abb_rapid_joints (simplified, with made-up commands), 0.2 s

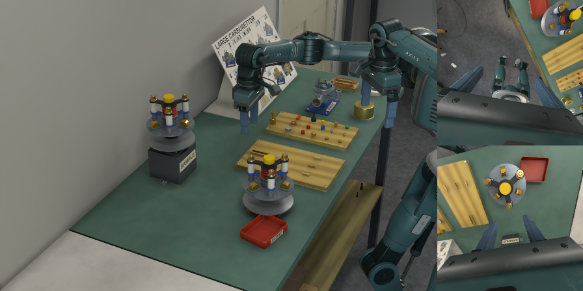R joints 95 20 -76 57 -95 106 80, 588 -155 269, 0 0 -100, 67 74 -1, 54. L joints 133 32 -95 107 130 -97 76, 340 93 393, 0 0 -100, 0 -100 0, 110. Torso joints 433. Base. Camera 1136 1393 1198, -24 -82 -52, -96 29 -2
T_ROB_R: MoveAbsJ [94.7,19.6,-75.7,57.2,-95.0,106.0,79.7], v10, fine, tool0;
T_ROB_R: g_MoveTo 54.4;
T_ROB_L: MoveAbsJ [132.7,32.1,-94.7,106.9,129.9,-96.8,75.7], v10, fine, tool0;
T_ROB_L: g_MoveTo 110.0;
Set_torso [432.9];
Set_base [0.0,0.0,0.0];

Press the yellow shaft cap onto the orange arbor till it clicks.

Stop;
